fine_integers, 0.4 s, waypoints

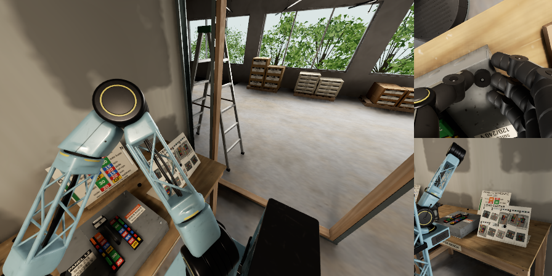R 360 293 114, 0 0 -100, 47 88 0, 22, tips 0 -24 176, 30 19 178, 0 21 179, -30 18 178. Base. Camera -12 128 836, 44 -70 -56, -84 -54 0
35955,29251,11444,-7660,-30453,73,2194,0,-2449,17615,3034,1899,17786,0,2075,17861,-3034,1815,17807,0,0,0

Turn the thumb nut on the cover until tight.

35955,29251,11444,-10516,-29641,-20,505,0,-341,16733,3034,994,17417,0,775,17332,-3034,945,17410,16,6,-6
